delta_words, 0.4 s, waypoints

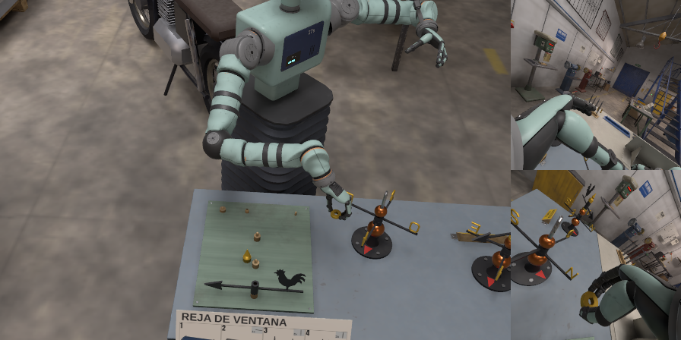R 283 1137 1042, 0 100 0, 82 0 -58, 24, tips 13 20 104, 20 56 105, 5 57 105. L 529 802 1371, -61 31 -73, -76 3 65, 81, tips 13 10 103, 18 -89 104, 3 -89 105. Base. Camera 2124, 3 68 73, 100 -4 0

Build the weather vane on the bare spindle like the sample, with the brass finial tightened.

R right 70 up 41 away 29 ccw 3 close 15t500507498i500498500m500495498 L right 0 tipaway 0 B500500500
